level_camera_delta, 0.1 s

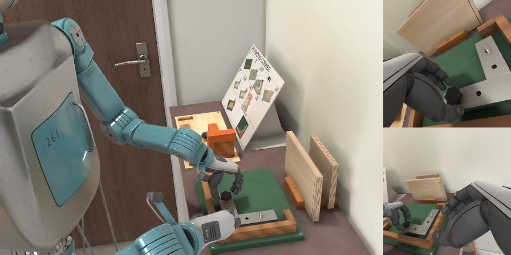R -6 608 673, -10 57 81, 99 0 12, 34, tips 15 22 125, 21 71 125, 4 71 125. L 41 756 934, 0 100 0, -87 0 -49, 42, tips 15 -18 124, 21 -75 125, 4 -75 125. Base. Camera 816, -4 50 87, 100 8 0

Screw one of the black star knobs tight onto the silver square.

R500500500500500500499t500500499i500500500m500500501 L500500500500496500499t500500500i500500500m500500500 B500500500
